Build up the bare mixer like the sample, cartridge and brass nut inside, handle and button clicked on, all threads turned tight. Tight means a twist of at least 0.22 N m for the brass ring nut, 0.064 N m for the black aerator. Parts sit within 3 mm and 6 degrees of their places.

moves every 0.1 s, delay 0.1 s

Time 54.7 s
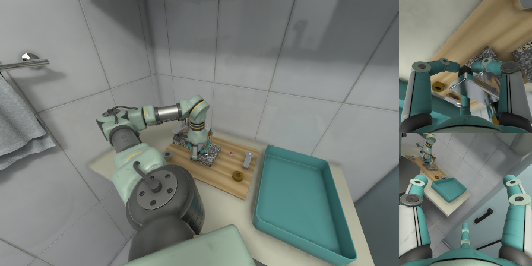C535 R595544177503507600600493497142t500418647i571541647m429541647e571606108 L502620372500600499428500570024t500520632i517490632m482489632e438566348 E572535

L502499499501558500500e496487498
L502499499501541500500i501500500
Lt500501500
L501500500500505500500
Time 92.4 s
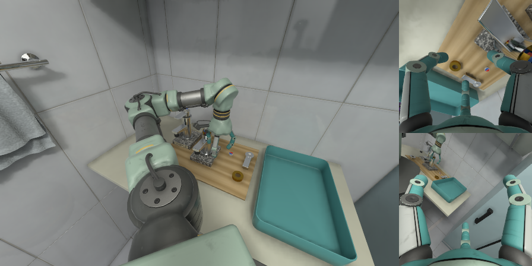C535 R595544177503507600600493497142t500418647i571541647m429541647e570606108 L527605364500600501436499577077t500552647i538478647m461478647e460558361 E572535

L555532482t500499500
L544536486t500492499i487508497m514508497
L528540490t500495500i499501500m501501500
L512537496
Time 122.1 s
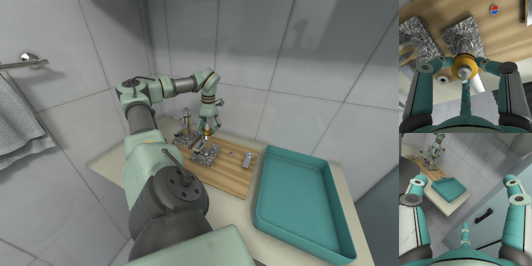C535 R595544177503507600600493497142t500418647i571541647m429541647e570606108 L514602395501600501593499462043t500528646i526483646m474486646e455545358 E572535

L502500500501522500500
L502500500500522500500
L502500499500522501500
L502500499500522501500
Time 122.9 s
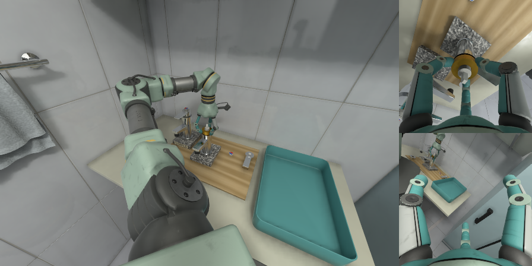C535 R595544177503507600600493497142t500418647i571541647m429541647e571606108 L514602395501600501555500417043t500528646i525482646m474487646e455544358 E572535

L502500500500522500500m544519469e498500499
L502500500500523500500
L502500499501523500500
L502500499501522500500
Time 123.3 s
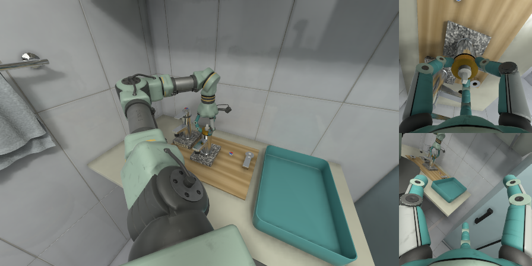C535 R595544177503507600600493497142t500418647i571541647m429541647e571606108 L514602395501600500534500406043t500528646i525482646m474487646e455544358 E572535

L502500499501517500500
L502500500500513500500
L502499500500510500500i460531466m546517468
L502499500500509500500
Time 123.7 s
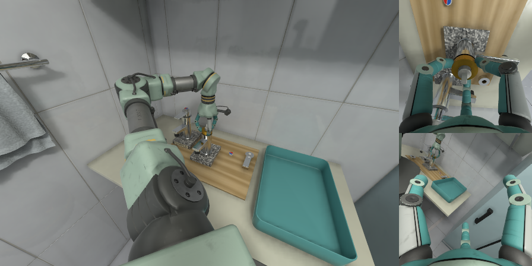C535 R595544177503507600600493497142t500418647i571541647m429541647e571606108 L514602395501600501513500401043t500528645i523480646m472488646e455543358 E572535

L502500500501508500500i461532466m547515468
L502500500501508500500
L502500500501509500500
L502499500500509500500i462533466m548514468
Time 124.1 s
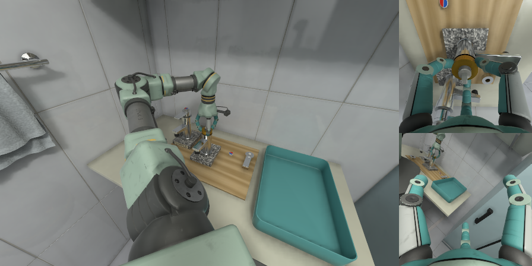C535 R595544177503507600600493497142t500418647i571541647m429541647e571606108 L514602395501600501504501400043t500528645i523480646m472488646e455542358 E572535

L502499500500510500500
L502500500500509500500
L502499499500499500500
Lt499465480i462534466m549513468
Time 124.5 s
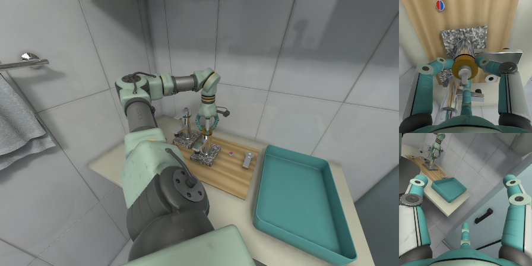C535 R595544177503507600600493497142t500418647i571541647m429541647e571606108 L514602395501600500495500400043t500528645i523480646m472488646e455542358 E572535

hold
hold
hold
Lt499471486i464527474m542514475
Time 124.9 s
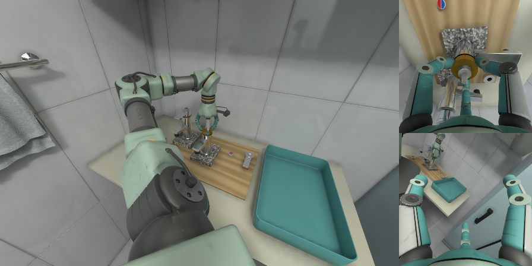C535 R595544177503507600600493497142t500418647i571541647m429541647e571606108 L514602395501600500500500400043t500528645i524482646m473486646e455542358 E572535

Lt500488496i486512494m517506494
Lt500501500i500500501m500500501
Lt500502500i502500500m499499500
Lt500503500i503499500m499498500
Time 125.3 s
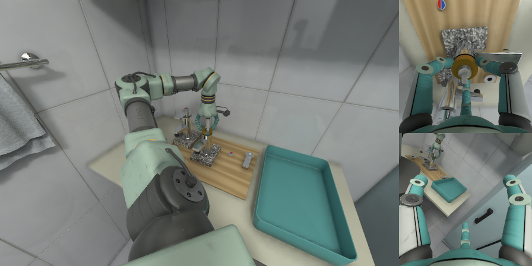C535 R595544177503507600600493497142t500418647i571541647m429541647e571606108 L514602395501600500499500400047t500530646i525480647m471486647e455542358 E572535

Lt500503499i503499499m498498499
Lt500512500i511496499m492493499
Li511497500m490491500
L501500499t500509501i509499500m493494500
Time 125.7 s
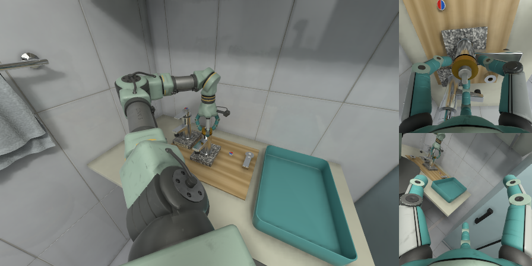C535 R595544177503507600600493497142t500418647i571541647m429541647e571606108 L514602395501600500498500400061t500538646i532478646m466482646e455542358 E572535

Lm498498501
L501499499
L502491499
L502482499500499500500
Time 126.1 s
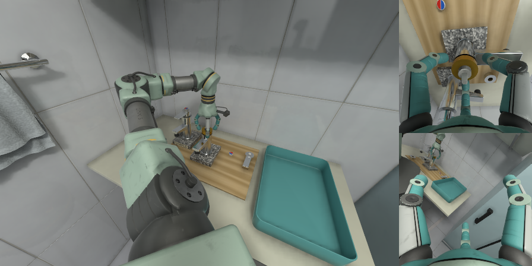C535 R595544177503507600600493497142t500418647i571541647m429541647e571606108 L514602395501600500498500400072t500544646i538478646m461478647e455542358 E572535

L502469500500493500500
L501461499500484500500
L497461499500468501500e499493498
L491469498500455501500e494496496
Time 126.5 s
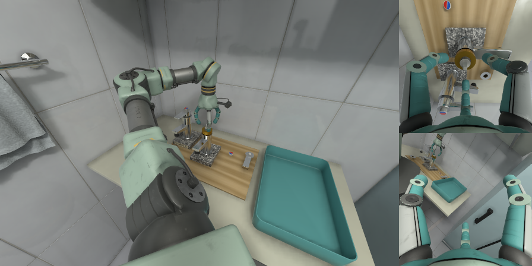C535 R595544177503507600600493497142t500418647i571541647m429541647e570606108 L514591395501600500510500401072t500544646i538478646m462478647e455539357 E572535

L483481497499446500500e487498493
L475491497499443500500e480499489
L468498496500442500500e474501486
L465502495500442501500e472503484
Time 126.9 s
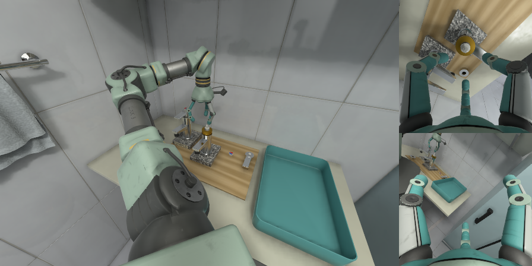C535 R595544177503507600600493497142t500418647i571541647m429541647e570606108 L507585394501600500570499428072t500544646i538478646m462478647e452538355 E572535

L464503495500442500500e471505483
L464504495499442500500e472506482
L463504495499442500500e473508482
L463505495499442501500e474511482
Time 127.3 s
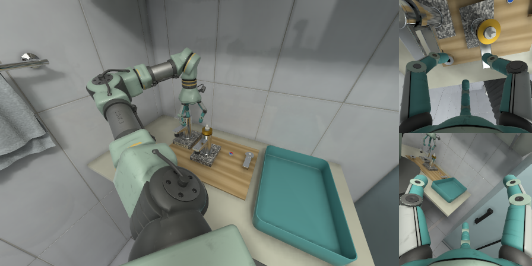C535 R595544177503507600600493497142t500418647i571541647m429541647e571606108 L491586393501600500600499502072t500544646i538478646m462478647e440540348 E572535

L463504496500442501500
L464504496500442501500
L463504496500442500500e478512482
L464504495500442500500e478515481
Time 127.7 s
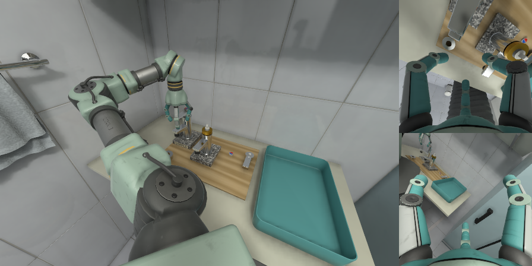C535 R595544177503507600600493497142t500418647i571541647m429541647e571606108 L479588392500600500579500561072t500544646i538478646m462478647e433543343 E572535

L463508495500442500500e481518484
L465515495500444501500e482522484
L473532496500456501500
L483548498500471501500
